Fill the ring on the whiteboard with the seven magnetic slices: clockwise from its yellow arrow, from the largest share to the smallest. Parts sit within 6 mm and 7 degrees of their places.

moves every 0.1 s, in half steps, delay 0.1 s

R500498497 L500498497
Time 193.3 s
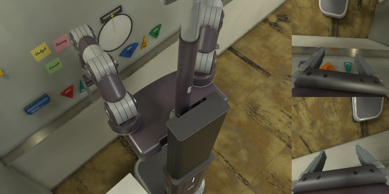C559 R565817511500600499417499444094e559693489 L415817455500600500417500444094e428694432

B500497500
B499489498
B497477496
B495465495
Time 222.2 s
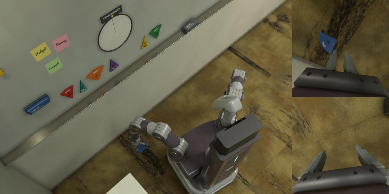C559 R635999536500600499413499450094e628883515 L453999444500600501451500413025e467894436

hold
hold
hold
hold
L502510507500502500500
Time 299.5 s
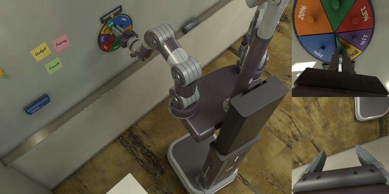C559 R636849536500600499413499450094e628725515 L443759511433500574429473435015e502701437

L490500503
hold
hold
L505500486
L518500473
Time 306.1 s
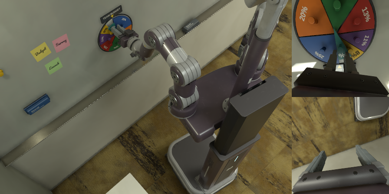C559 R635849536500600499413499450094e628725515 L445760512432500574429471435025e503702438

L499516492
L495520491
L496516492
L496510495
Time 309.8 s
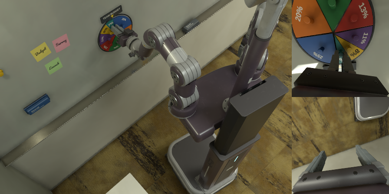C559 R636849536500600499413499450094e628725515 L442759511433500574430468436015e503701437

hold
hold
L498498499
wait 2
L498498499502500501510
hold
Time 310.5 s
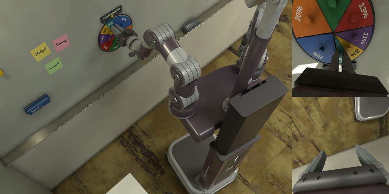C559 R636849536500600499413499450094e628725515 L442759511433500574430468436016e502701438

L500500497500500500500
hold
hold
hold
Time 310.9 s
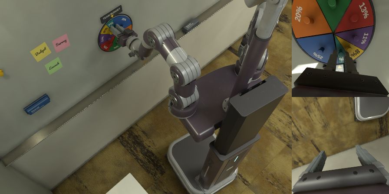C559 R636849536500600499413499450094e628725515 L442759512433500574430468436025e502701438

hold
L518498476
L540498452
Re498500499 L556498434e525476471
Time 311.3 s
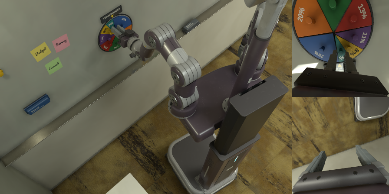C559 R635849536500600499413499450094e628725515 L448759506433500574430468436025e505699435

L561498428500500500532
L558500431
L551502441502500501540
L538500454502500501538
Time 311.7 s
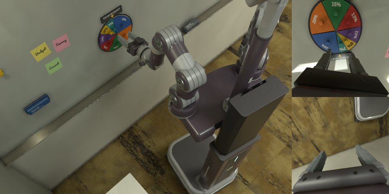C559 R636849536500600499413499450094e628725515 L460759492433500574430468436094e511695428

L524498468
L512500481
L505500491
hold
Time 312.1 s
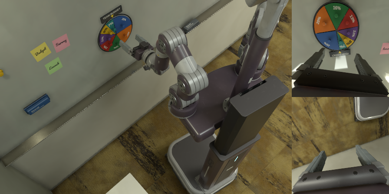C559 R636849536500600499413499450094e628725515 L462759489433500574430468436094e513694426

hold
hold
hold
hold
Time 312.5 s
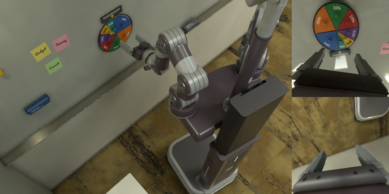C559 R636849536500600499413499450094e628725515 L462759490433500574430468436094e513694426

hold
hold
hold
hold
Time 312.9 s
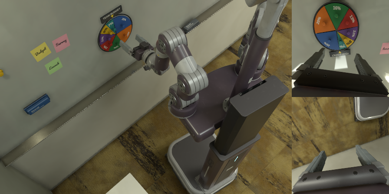C559 R636849536500600499413499450094e628725515 L462759490433500574430468436094e513694426

done
